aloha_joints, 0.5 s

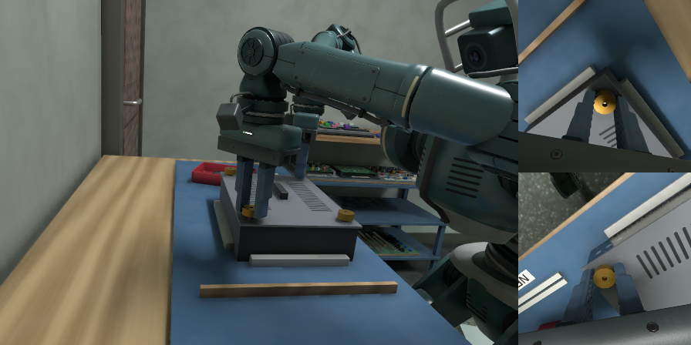R joints 139 27 -122 110 -51 74 86, 384 -100 91, 0 0 -100, 37 93 0, 23. L joints 107 26 -92 74 -77 99 -92, 533 134 92, 0 -1 -100, 62 -78 1, 24. Torso joints 249. Base. Camera 648 643 272, -22 -94 -24, -97 20 10
[1.860, 0.449, -1.597, 1.294, -1.343, 1.731, -1.613, 0.21, 2.418, 0.480, -2.124, 1.918, -0.884, 1.291, 1.506, 0.21, 0.249, 0.000, 0.000, 0.000]

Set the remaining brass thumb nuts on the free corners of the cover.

[1.824, 0.446, -1.547, 1.287, -1.386, 1.761, -2.738, 0.00, 2.551, 0.394, -2.295, 1.921, -0.743, 1.181, 2.509, 0.00, 0.249, 0.000, 0.000, 0.000]
